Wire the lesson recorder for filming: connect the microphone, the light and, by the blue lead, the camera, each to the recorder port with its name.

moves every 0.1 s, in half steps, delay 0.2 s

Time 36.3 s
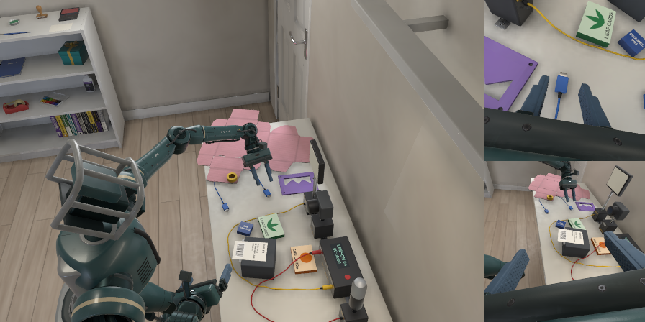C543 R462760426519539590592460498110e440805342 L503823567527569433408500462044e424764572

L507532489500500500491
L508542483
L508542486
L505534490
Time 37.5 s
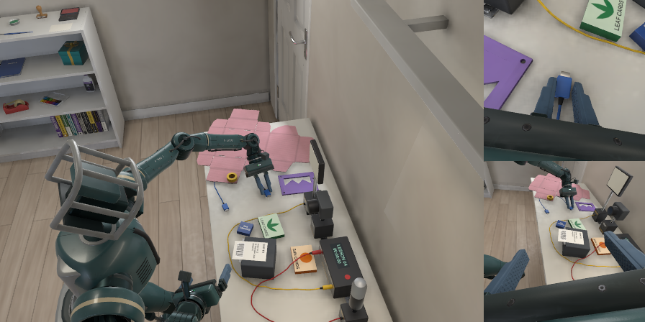C543 R462760426519539590592460498110e440805342 L504833564527569433407499462020e427769569

hold
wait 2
L503482501502498499500
L502454503502496499500
L496420505
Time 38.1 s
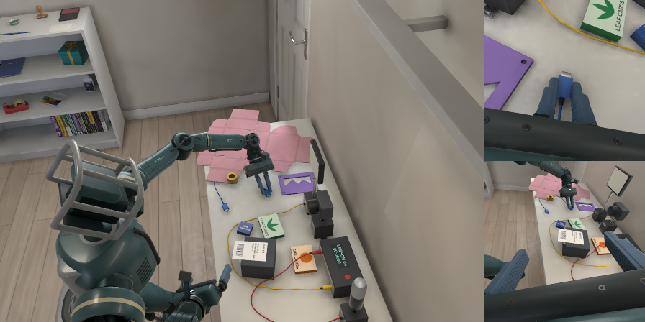C543 R462760426519539590592460498110e440805342 L504833564527569433407499462019e427770569

Re500502500 L494404506500496500500e469444519
L496398500500492500500
L497398490500486500500
L498406478500478500500
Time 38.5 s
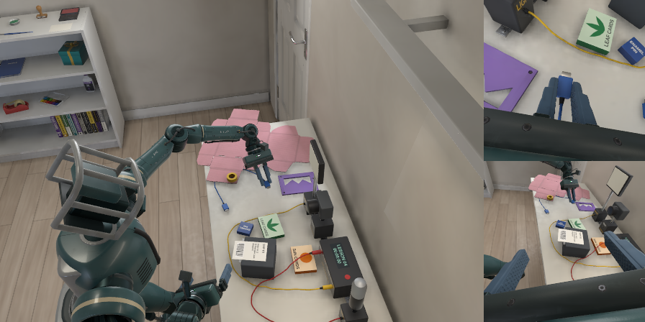C543 R462760426519539590592460498110e440805342 L504818564529569434409500460019e421761573

L499416468500474500500
L501436467500476500500
L501458474500480500500
L501480486498488501500
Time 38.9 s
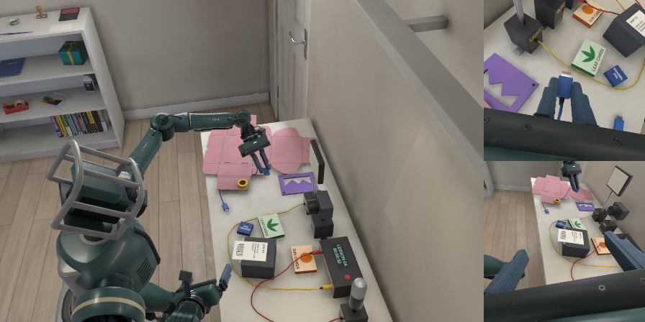C543 R462760426519539590592460498110e440805342 L504798560539570440416501446019e410751577

hold
hold
L500500500
L503502498500498500500
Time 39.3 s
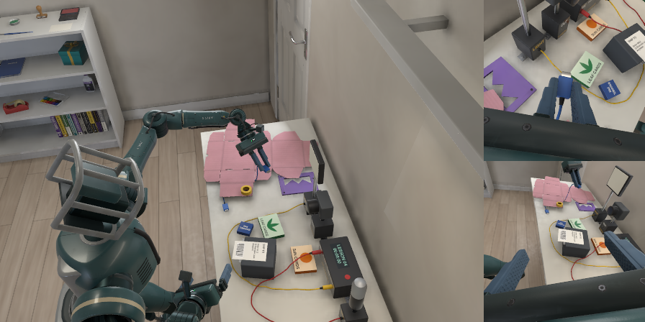C543 R462760426519539590592460498110e440805342 L504792556544569443421500438019e406749579

L515520491502490499500
L529544482502482499500e510498497
L544566476500472500500e520508495
L552578471500464500500e526518493
